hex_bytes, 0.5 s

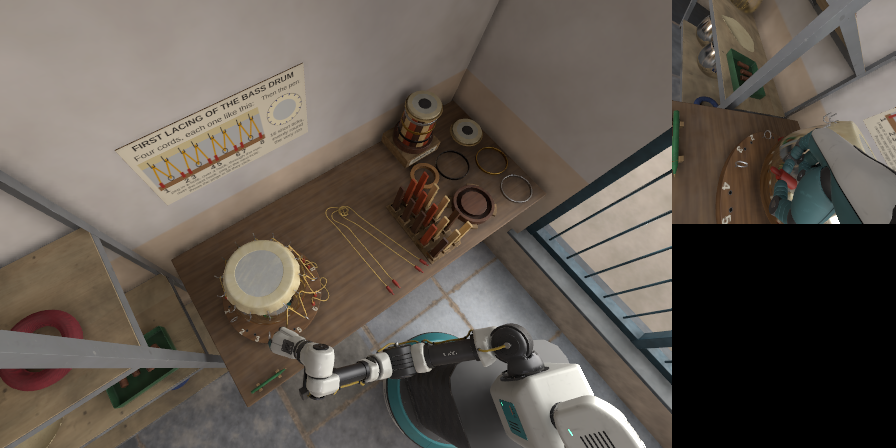R -126 1179 77, -5 96 27, -98 -10 19, 3, tips 19 33 107, 19 57 107, 7 45 62, -10 43 56, -22 42 51. Base. Camera 1405, 3 92 38, 100 -3 0

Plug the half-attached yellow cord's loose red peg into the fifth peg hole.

9137AA9D287852D5E3FFF800800800800800800800800800800800800800800800800800800
